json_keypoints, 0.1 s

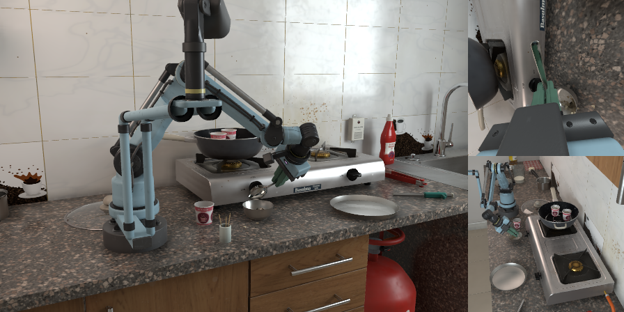R 426 9 917, 3 69 -73, 23 -71 -66, 7. Camera -222 -1024 1245, 43 88 -21, 90 -44 0
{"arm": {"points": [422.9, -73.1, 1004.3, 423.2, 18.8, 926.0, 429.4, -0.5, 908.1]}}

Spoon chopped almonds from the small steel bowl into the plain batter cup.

{"arm": {"points": [422.8, -72.7, 1004.5, 423.5, 18.5, 925.5, 429.3, 0.3, 908.6]}}
